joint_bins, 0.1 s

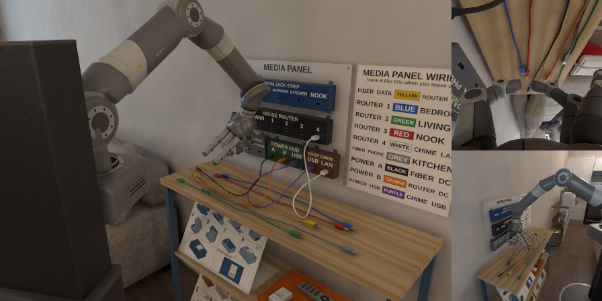R joints 20 53 -7 79 -130 -62 5, 694 -186 124, 15 31 -94, -83 56 5, 17, tips 0 -21 157, 30 125 157, 0 19 160, -30 125 156. Torso joints 808. Base. Camera -561 -465 582, 92 23 -33, 23 -97 -3

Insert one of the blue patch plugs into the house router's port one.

128 136 133 118 122 124 125 28 128 128 128 128 128 128 128 128 128 128 128 128 128 128 128 128
